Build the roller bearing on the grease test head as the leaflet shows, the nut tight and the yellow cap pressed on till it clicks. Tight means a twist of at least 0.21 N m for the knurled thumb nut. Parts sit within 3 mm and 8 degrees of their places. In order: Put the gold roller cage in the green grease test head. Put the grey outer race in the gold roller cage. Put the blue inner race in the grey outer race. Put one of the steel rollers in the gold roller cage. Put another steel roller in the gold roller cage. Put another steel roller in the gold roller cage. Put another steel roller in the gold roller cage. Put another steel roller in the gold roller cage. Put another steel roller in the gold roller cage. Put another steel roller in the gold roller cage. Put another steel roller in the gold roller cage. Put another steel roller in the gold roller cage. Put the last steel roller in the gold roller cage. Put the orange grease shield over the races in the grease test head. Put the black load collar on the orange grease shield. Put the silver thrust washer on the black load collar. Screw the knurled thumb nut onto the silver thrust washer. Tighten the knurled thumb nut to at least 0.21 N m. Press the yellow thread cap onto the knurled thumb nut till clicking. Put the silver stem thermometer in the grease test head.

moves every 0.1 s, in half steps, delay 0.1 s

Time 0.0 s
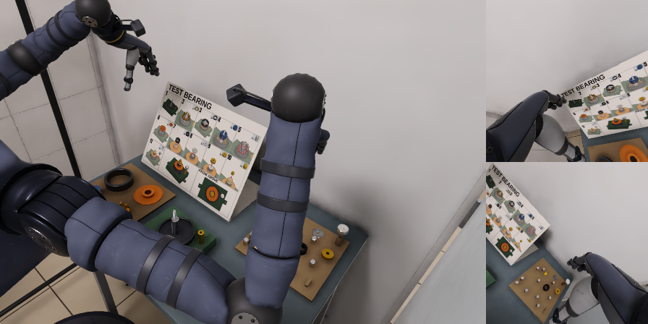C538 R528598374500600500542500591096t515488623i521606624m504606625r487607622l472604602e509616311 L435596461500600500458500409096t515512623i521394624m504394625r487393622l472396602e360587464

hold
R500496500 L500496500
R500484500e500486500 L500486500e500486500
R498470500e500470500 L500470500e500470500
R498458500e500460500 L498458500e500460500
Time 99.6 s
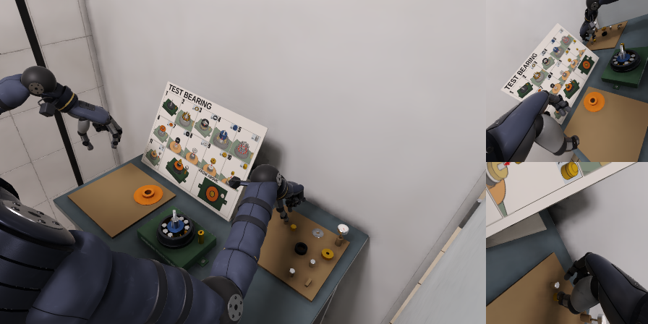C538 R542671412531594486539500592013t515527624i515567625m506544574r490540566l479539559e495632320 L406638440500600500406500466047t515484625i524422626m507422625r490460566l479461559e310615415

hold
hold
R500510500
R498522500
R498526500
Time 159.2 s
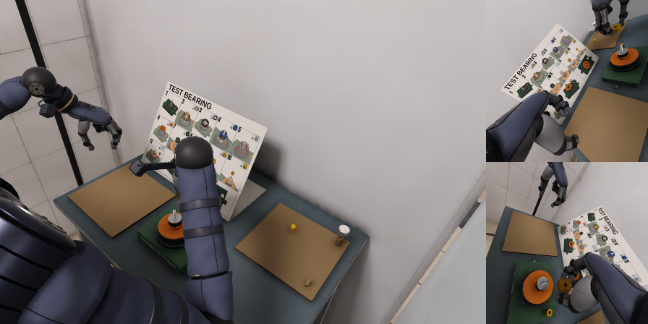C538 R469638393500600500467500595024t515527624i524565625m506566625r490543556l478542551e494636308 L406639440500600500406500466043t515482624i524424625m507425625r490460566l479461559e312619412

R479516502502488502500
hold
R500502500500500500500
hold
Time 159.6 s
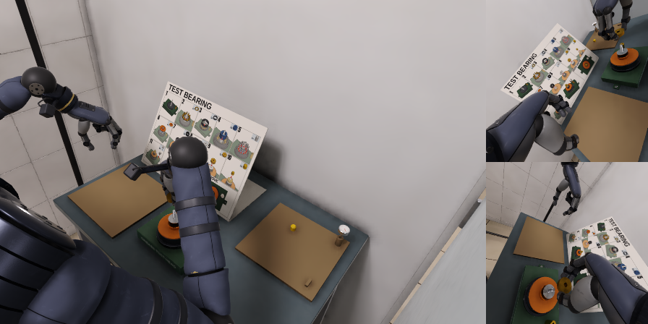C538 R465640393500600500459500591024t515527624i524565625m506566625r490543556l478542551e493637309 L406639440500600500406500466043t515482624i524424625m507425625r490460566l479461559e312619412

hold
hold
hold
R498514498
R496526497
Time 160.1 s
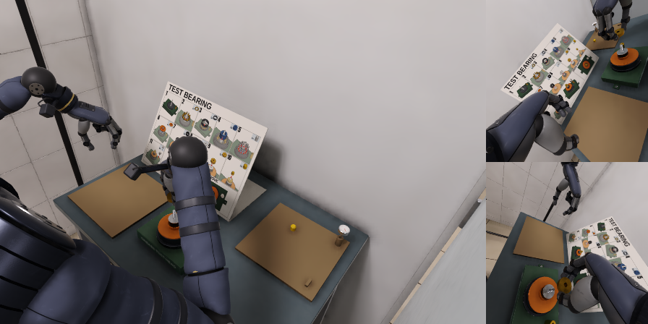C538 R465640394500600500459500591024t515527624i524565625m506566625r490543556l478542551e493637310 L406639440500600500406500466043t515482624i524424625m507425625r490460566l479461559e312619412

R498532498
R500532498
R500526500e488510488
R500520500
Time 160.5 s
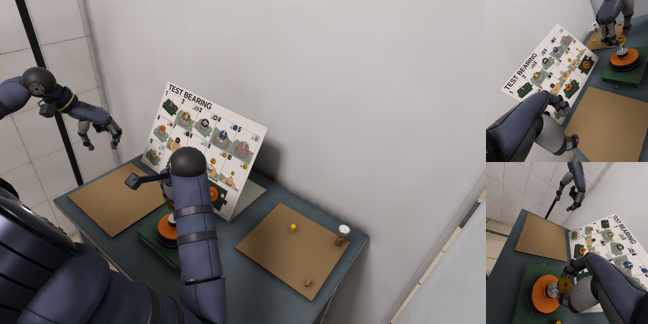C538 R464647393500600500459500591024t515527624i524565625m506566625r490543556l478542551e492638306 L406639440500600500406500466043t515482624i524424625m507425625r490460566l479461559e312619412

R500522500
R500526500
R500524500
R500520500
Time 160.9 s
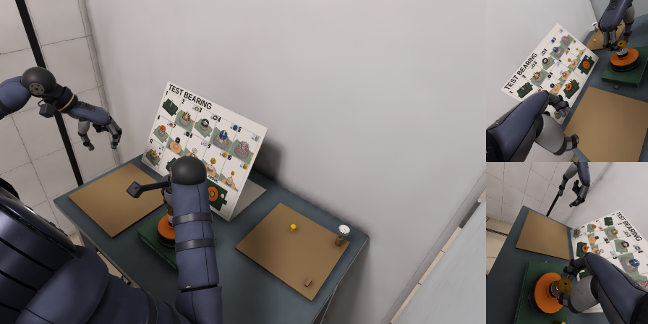C538 R464652393500600500459500591024t515527624i524565625m506566625r490543556l478542551e490640303 L406639440500600500406500466043t515482624i524424625m507425625r490460566l479461559e312619412

hold
R498502500500506500500
R498498500500544500500
R498500502500586500500e433538497
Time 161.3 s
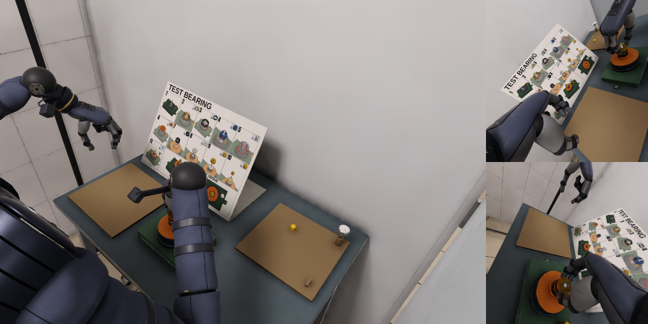C538 R464655393500600500461500592024t515526624i524565625m506566625r490543556l478542551e489641302 L406639440500600500406500466043t515482624i524424625m507425625r490460566l479461559e312619412

R498500502500604500500
R498498502500606498500
R497500504500606498500e421524542
R499500504500600500500e441512552
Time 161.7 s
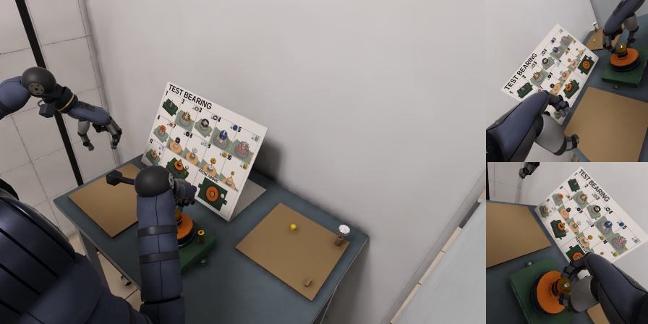C538 R464655393500600500531500595024t514526624i524565625m506566625r490543556l478542551e472649304 L406639440500600500406500466043t515482624i524424625m507425625r490460566l479461559e312619412

R500498502500562500500
R500498502500522498500t505518495
hold
hold
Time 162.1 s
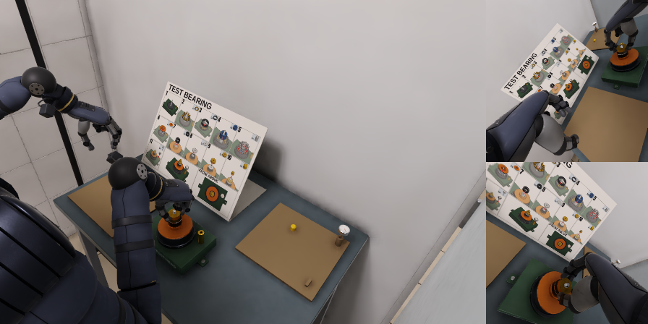C538 R464655393500600501572500570024t513526624i524564625m506566625r490543556l478542551e464651310 L406639441500600500406500466043t515482624i524424625m507425625r490460566l479461559e312619412

R500498502498480500500t503513496i499494498m500495498
R502500500498456500500t501505499i500498499m500498499
R502500500500434500500t499499500i500501500m500501500
R502498500500416500500t499498500i500502500m500503500
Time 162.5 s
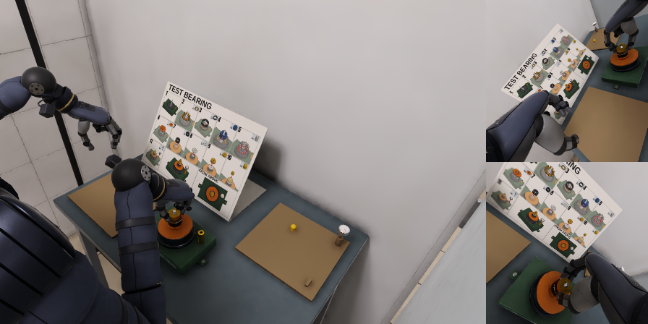C538 R465655393500600500560500580024t515525624i524565625m506565625r490543556l478542551e468650308 L406639440500600500406500466043t515482624i524424625m507425625r490460566l479461559e312619412

R502500500500408502500t499497500i500503500m500504500
R500500502500412502500t499497500i500504500m500505500
R485502515502438502500t499489499i500512500m500512500r500498504l501498504
R470504531502466502500t500483499i500520500m500519500l500499503
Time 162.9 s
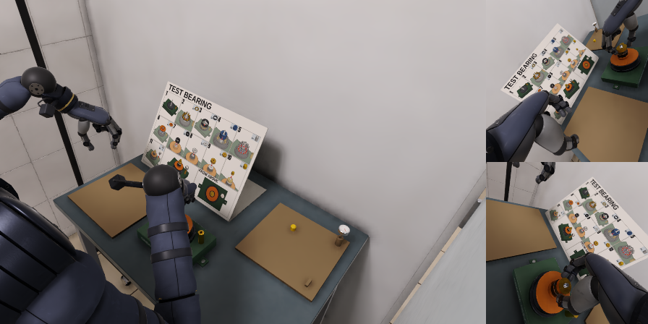C538 R464655394501600499498501600031t515522625i524568625m506569625r490543556l478542551e484644302 L406639440500600500406500466043t515482624i524424625m507425625r490460566l479461559e312619412

R466502540500476500500t501480499i500521500m500519500r500498507l501498506
R471500543500478500500t503485499
R484500544500480500500i499506500l500500503
R494500544502480500500t500498500r500500502l500500502
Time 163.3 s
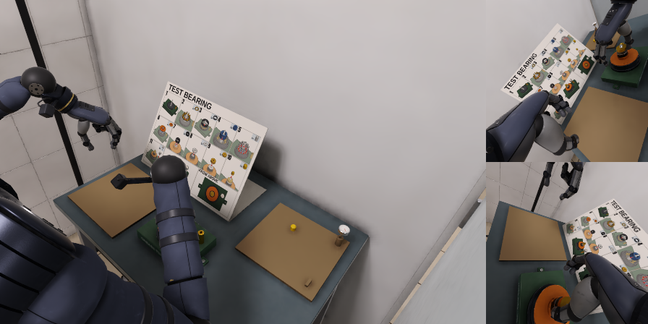C538 R458656401500600500476501597077t516497624i524590625m506590625r490541562l479540556e485642310 L406639440500600500406500466043t515482624i524424625m507425625r490460566l479461559e312619412

R512500535502480500500t497503501r500500502l500500502
R530500522500480500500t493505501m500501501l501499502
R541500500500480500500t491505501r500500502
R541504477500478500500t486501500r500499501
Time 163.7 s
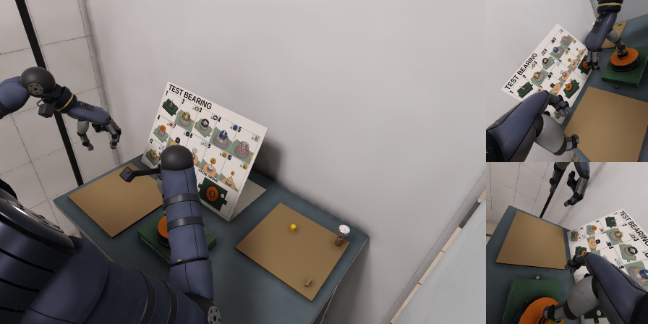C538 R458655408500600500462500592077t530499624i523592626m506591625r490541565l479539559e487639317 L406639440500600500406501466043t515482624i524424625m507425625r490460566l479461559e312619412

R524506460500478500500t486493499
R503508450500478500500t485486498
R481506452498478500500t493482498
R464502467498478500500t500486499
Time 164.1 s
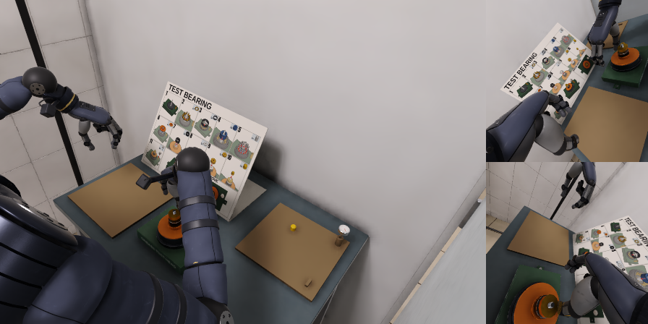C538 R462656403500600501448499585068t508508624i523592626m506592626r490540566l479539559e492637312 L407639441500600500406500466043t515482624i524424625m507425625r490460566l479461559e312619412

R453502489500480500500
R454502507500480500500t508499501
R465500524500480502500t511506502
R478500539500478502500t508514503 L495502503
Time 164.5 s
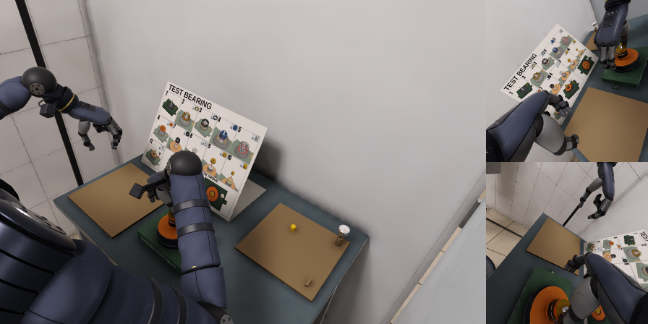C538 R455656399501600500435501576091t507485621i523591626m506592626r490540566l479539559e492637313 L407638440500600500406500466043t515482624i524424625m507425625r490460566l479461559e312619413

R503502539500478500500t498517502
R529502528500478500500t490515501
R544502502502478500500t485511501
R544504474502478500500t486501500 L509500498
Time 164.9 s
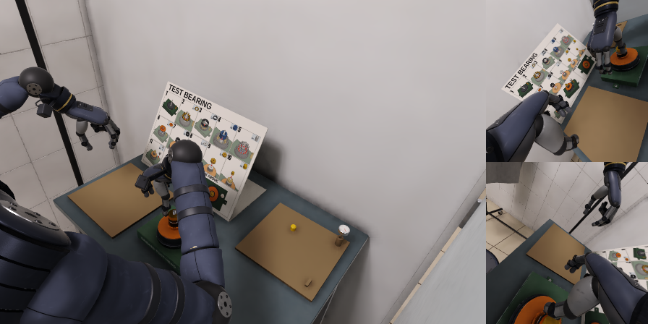C538 R453655405500600500424500565071t527506624i523592626m506592626r490540566l479539559e492635320 L405639441501600500406501466043t515482624i524424625m507425625r490460566l479461559e312619412

R525504456500478500500t491495500 L507498495
R501504449498478500500t496491500
R480504455498480500500t501491500
R464502467498480500500t506493500
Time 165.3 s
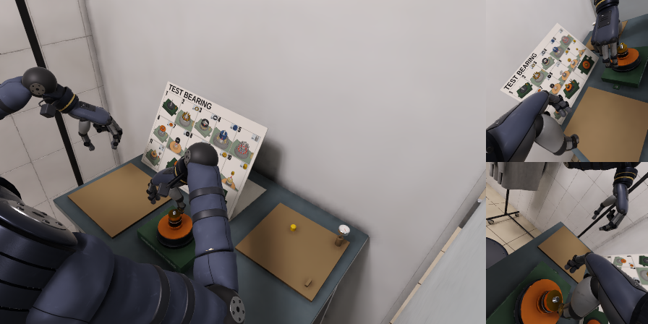C538 R459656399500600501414500552069t505507623i523591626m506592626r490540566l479539559e496633316 L407639440500600500406500466043t515482624i524424625m507425625r490460566l479461559e312619412

R455502481498480502500t510499501
R449500499498480502500t513505502
R456498518500478502500t516511503
R465500534500478502500t513518503 L489500502
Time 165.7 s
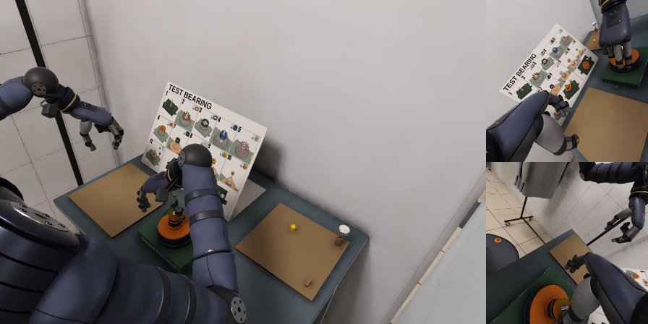C538 R454656395501600500408501538090t508487621i523591626m506592626r490540566l479539559e496633318 L408639440500600500406500466043t515482624i524424625m507425625r490460566l479461559e312619413

R491500537502478502500t499523502 L489502506
R523502527500478500500t491518501
R542502502502478500500t483514501
R545504478502476500500t479503501 L510502502
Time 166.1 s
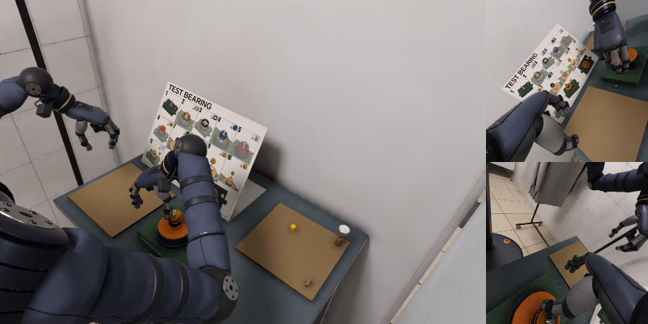C538 R451656400500600499403500524068t537508623i523591626m506592626r490540566l479539559e495631325 L405638440501600500406501466043t515482624i524424625m507425625r490460566l479461559e312619412

R532508461500476500500t483490501
R517508454498478500500t484478502 L504498499
R500508455498480500500t489470502
R488508465498480498500t494464501 L506500499
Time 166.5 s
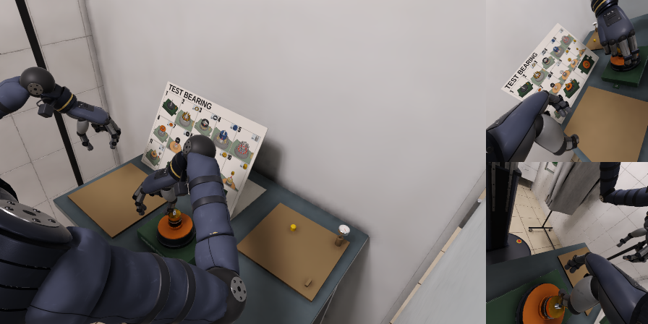C538 R455655393499600501400499507046t513530621i523591626m506592626r490540566l479539559e498629322 L405639441500600500406501466043t515482624i524424625m507425625r490460566l479461559e312619412

R481508484498480498500t497462499
R477508504498480500500t501464497
R490508522498480500500t504468496 L500500502
R508506534498480500500t503474495
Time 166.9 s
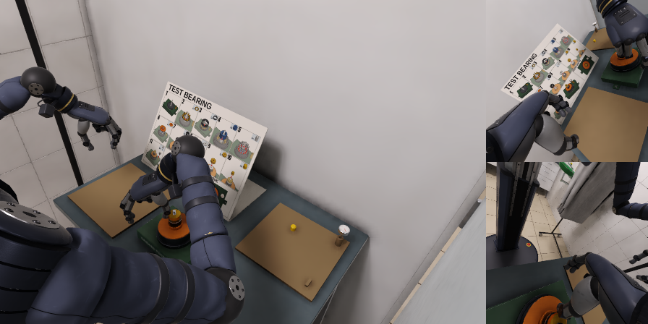C538 R449655390500600501400500491071t510506625i523591626m506592626r490540566l479539559e496630325 L406638440500600500406500466043t515482624i524424625m507425625r490460566l479461559e312620413

R531506530500480500500t498477494e506478532 L504502503
R552506518500480500500t495476493e523468519
R558504503498480502500e527468509
R554502494500480500500t502508502e526468503
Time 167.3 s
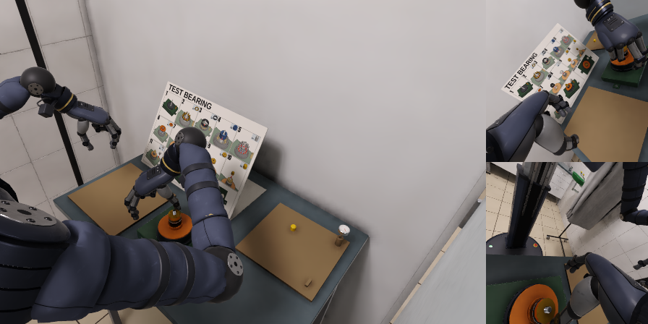C538 R453656395500600500403500476093t512483620i523591626m506592626r490540566l479539559e497625332 L406639441500600500406500466043t515482624i524424625m507425625r490460566l479461559e312620412

R547502491500488500500t502517505e530470493
R541504489t502517505e525480486
R525504495t501513503
Rt501507501
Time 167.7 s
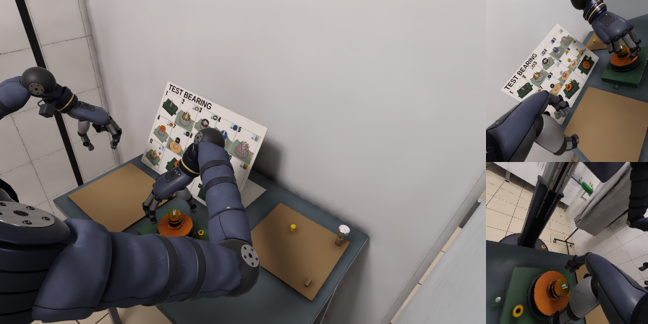C538 R463657394500600500406500467082t514495624i523591626m506592626r490540566l479539559e503619330 L406639440500600500406500466043t515482624i524424625m507425625r490460566l479461559e312619412

R502500500t500504500
hold
hold
hold
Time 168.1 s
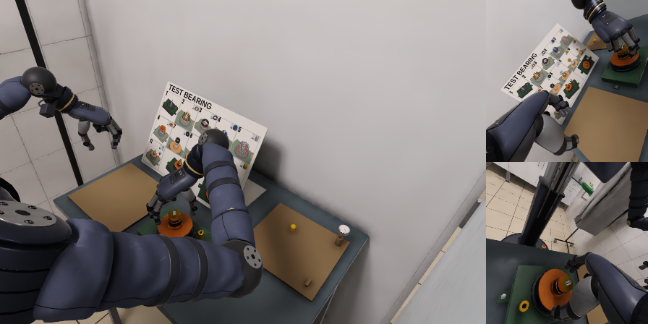C538 R465657394500600500406500467075t515502625i523591626m506592626r490540566l479539559e503619330 L406639440500600500406500466043t515482624i524424625m507425625r490460566l479461559e312619412

R487496473
R471494450
R459496458
R453498479
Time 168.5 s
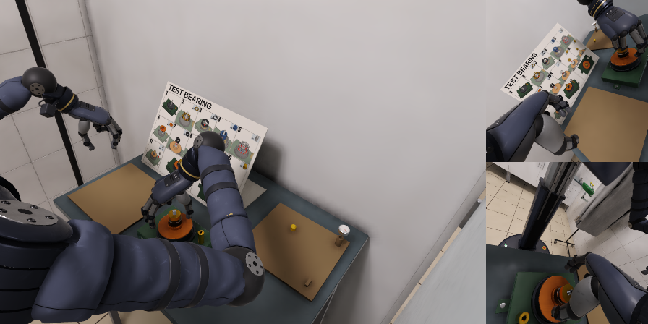C538 R462657388500600500406500467075t515502624i523591626m506592626r490540566l479539559e504621326 L406639441500600500406500466043t515482624i524424625m507425625r490460566l479461559e312619412

R454500493
R456500506500498500500
R463500523t496505501
R476500538t491505501
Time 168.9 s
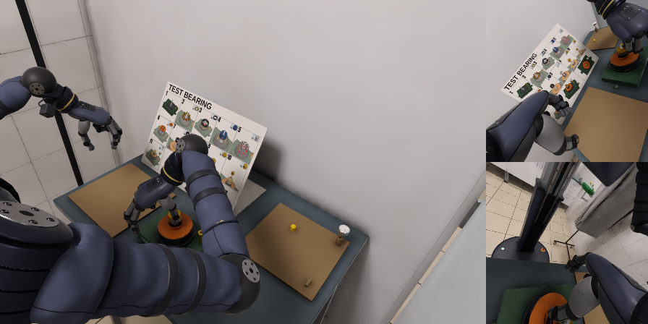C538 R452656385500600499406500467079t522498624i523591626m506592626r490540566l479539559e502623326 L407639440500600500406500466043t515482624i524424625m507425625r490460566l479461559e312619412

R500500545t486504500
R524502543t484498499
R541504522t489492498
R544502496t495489499
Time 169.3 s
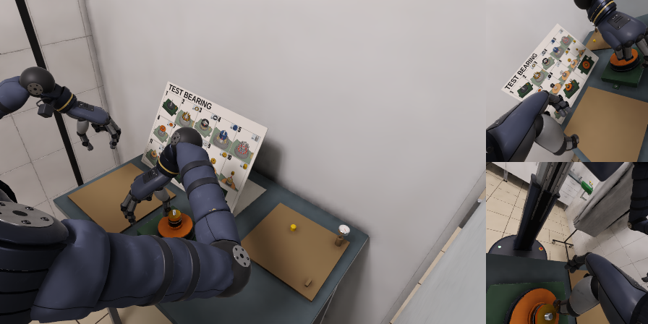C538 R451656393500600500406500467065t514511625i523591626m506592626r490540566l479539559e499622333 L406639440500600500406501466043t515482624i524424625m507425625r490460566l479461559e312619412

R533500476t499492499
R517500467t503494500 L499498496
R497500465t506498500
R480500468t508502501
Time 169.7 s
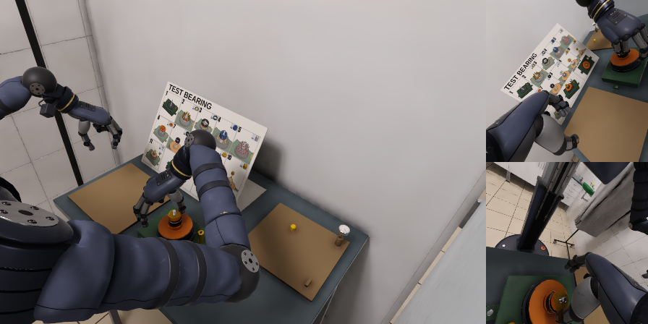C538 R458657390500600500406500466079t505497623i523591626m506592626r490540566l479539559e502621328 L406639440500600500406500466043t515482624i524424625m507425625r490460566l479461559e312619412

R463500481t508506501
R452500497t504509501
R459498523t499510501
R476498542t494508501
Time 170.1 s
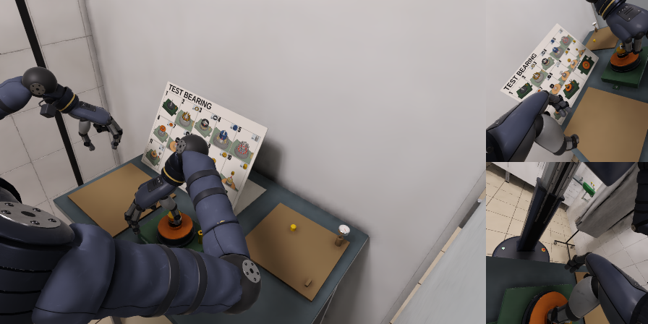C538 R453657385500600500406500467080t522496624i523591626m506592626r490540566l479539559e502623326 L407639440500600500406500466043t515482624i524424625m507425625r490460566l479461559e312619412

R501500547t492505501
R527502542t489498500
R543502533t488491499
R553504522t491485499
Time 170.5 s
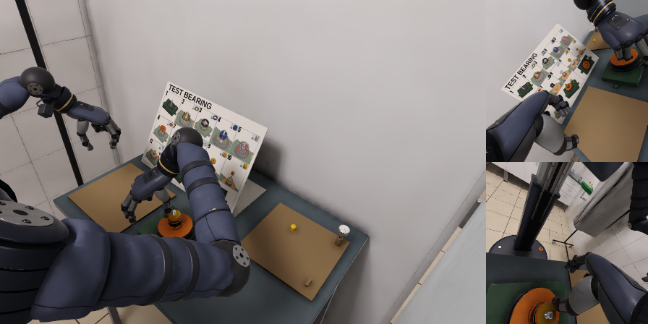C538 R451656393500600500406500467060t518516625i523591626m506592626r490540566l479539559e499622333 L406639440500600500406501466043t515482624i524424625m507425625r490460566l479461559e312619412

R561504501t495485499
R558502485t501494500
R535502486t504499500
hold
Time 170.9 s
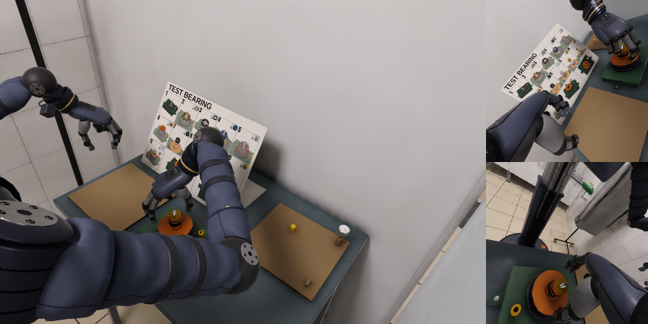C538 R463657394500600500406500466077t510500624i523591626m506592626r490540566l479539559e502620331 L407639441500600500406500466043t515482624i524424625m507425625r490460566l479461559e312619412

R500500500t503502500
hold
hold
hold
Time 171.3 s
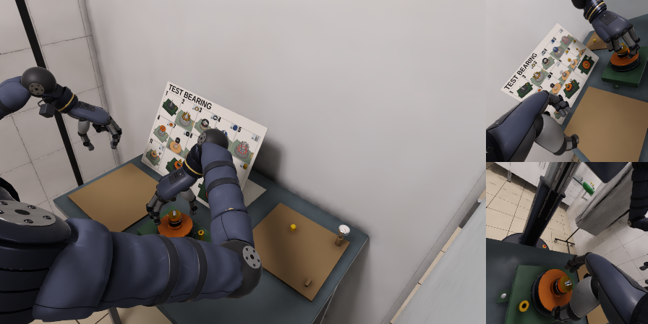C538 R465657393500600500406500466075t515502624i523591626m506592626r490540566l479539559e503620330 L406639441500600500406500466043t515482624i524424625m507425625r490460566l479461559e312619412

R500500500500502500500t500505500i500497500m500496500
R500500500500504500500t500513500i500489500m500489500
R500500500500506500500t500513500i500489500m500488500
R500500500500506500500t500512500i500489500m500488500
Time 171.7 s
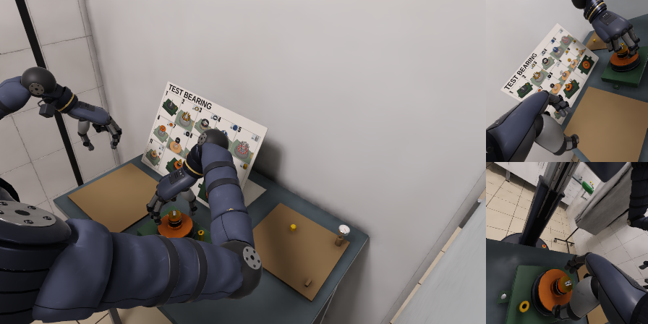C538 R465657393500600500405500468067t515506624i523588626m506588626r490540566l479539559e503620330 L406639440500600500406500466043t515482624i524424625m507425625r490460566l479461559e312619412

R500500500500504500500t500510500i500488500m500488500
R500500500500504500500t500509500i500488500m500487500
R500500500500504500500t500509500i500488500m500487500
R500500498500510500500t500509500i500487500m500488499
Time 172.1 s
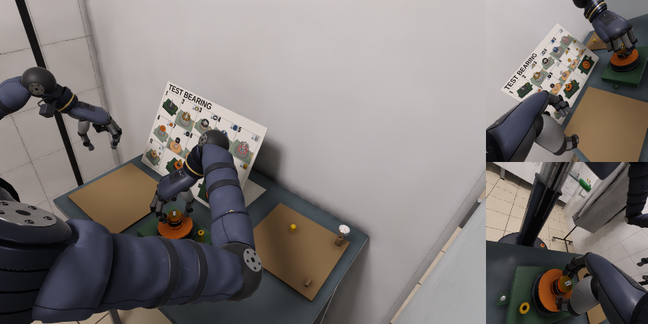C538 R465657394500600500404500471037t515520624i523572626m506572626r490540566l479539559e503620329 L406639440500600500406500466043t515482624i524424625m507425625r490460566l479461559e312619412

R500500498500542500500t500510500i500499500m500499499
R502500500500576500500t500502499i500496499m500496498
R502500500502592500500t503514496i499492497m500491496r500501498l500501498
R500500498502594500500t505524491i498484495m499485494r500500497l500500497
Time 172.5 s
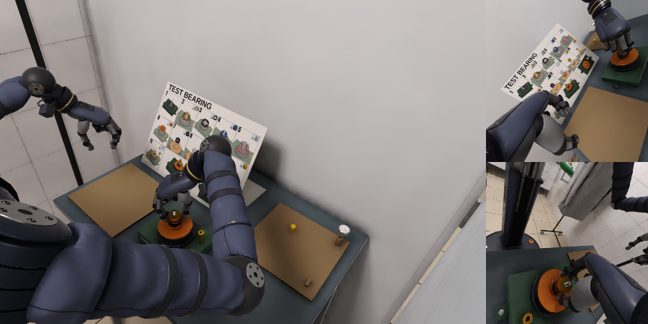C538 R465657394500600499400500502026t513526625i524568626m506567626r490540566l479539559e505622322 L406639441500600500406500466043t515482624i524424625m507425625r490460566l479461559e312619412

R502500498502594500500t505528489i497483494m499484493
R500498500500594500500t506529489i497482494m499483493r500500497l501500498
R502498500500594500500r500500497l501501498
R502498502502588500500t508525491i497485495m500484494l501501498
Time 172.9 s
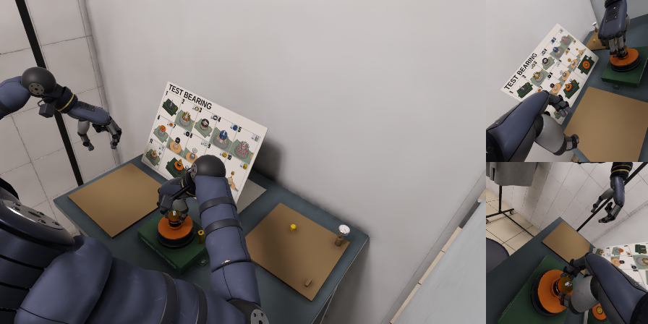C538 R464658393500600499426500568022t511527623i525565625m506565625r490540563l479539556e505626305 L406639440500600500406500466043t515482624i524424625m507425625r490460566l479461559e312619412

R502498502502554500500t508521493i497487496m500486495r500500497l500500498
Rt509524492i496486496m499485494l500500498
R502498500500504500500t510528490i496484495m498484493r500501497l500500498
Rt511530489m498483493l500501498
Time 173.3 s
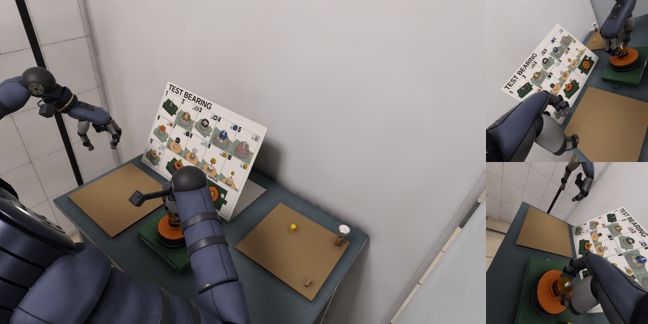C538 R465657393500600500460499591023t511527624i525564625m507565626r491540559l479540554e503630300 L406639440500600500406500466043t515482624i524424625m507425625r490460566l479461559e312619412

hold
R500498500t508523493i498487496m500488495
R498498500498498500500t502508498i499495499m501497499
R498498498498494500500t498499500i500501500m501503500r500500501l500499501
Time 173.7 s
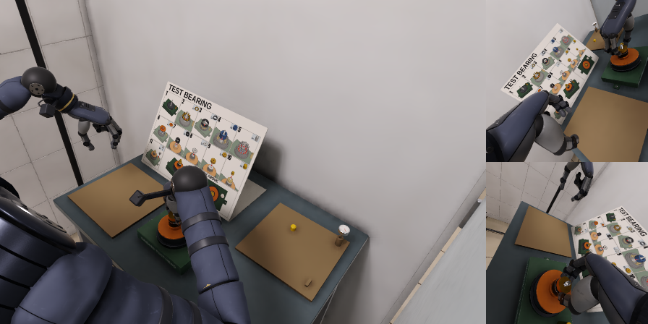C538 R465657394500600501460499592022t513527624i524565626m505562625r491541557l479541552e503630300 L406639441500600500406500466043t515482624i524424625m507425625r490460566l479461559e312619412

R496498497500492500500t498498500i499502500m500504501
R498500498500490500500t499497499i499503499m500505500
R500500500500490500500t500496500i500503500m500505500
R500500500500490500500t502493500i500509499m500509499r500500502l500500503
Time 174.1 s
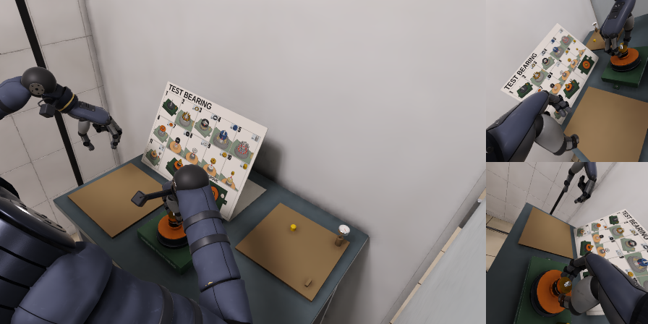C538 R465657393500600500455500589028t511524624i524568626m506567626r491541558l478540553e503629300 L406639440500600500406500466043t515482624i524424625m507425625r490460566l479461559e312619412

Rt503495501i500507500m501507500r499500504
Rt503498501i499504500r499499503
Rl500500502
Rr500500502
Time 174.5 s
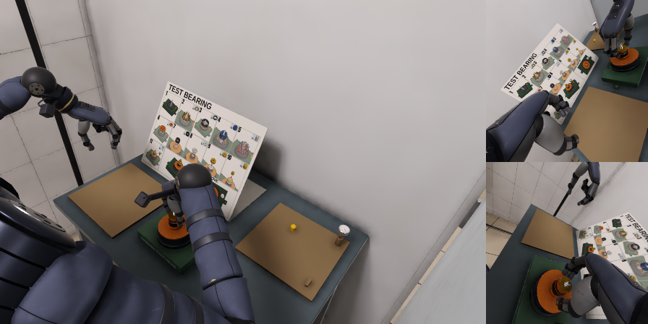C538 R465657394500600500451500587041t514519624i524575626m506575626r490540562l478540556e504628301 L406639440500600500406500466043t515482624i524424625m507425625r490460566l479461559e312619412

Rt501505500i500495500m500495500r500500504l501499504
R500500500500502500500t501513500i500487500m500487500
R500500500500504500500i500487500
R498500500500504500500t500506500i500497500m500495500r500500501
R498500500500504500500t501508497i499497498m500499498r500500499l500501499
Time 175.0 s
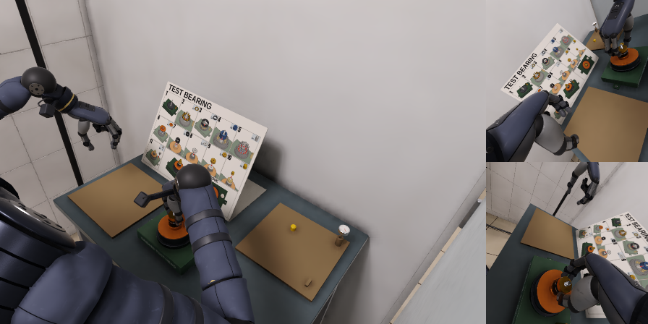C538 R465657393500600500452500588026t515525625i524567626m507566626r490540566l479539560e504628301 L406639440500600500406500466043t515482624i524424625m507425625r490460566l479461559e312619412

R500500498500504500500t502520493i498492496m499494496r500500497l500500497
R500500500500510500500t504530488i498486495m499488494l501500497
R498498502500540500500t504528489i498485495r500500497l501500497
R498496502500572500500t505529489i498483495m499486494r500500497l501501497
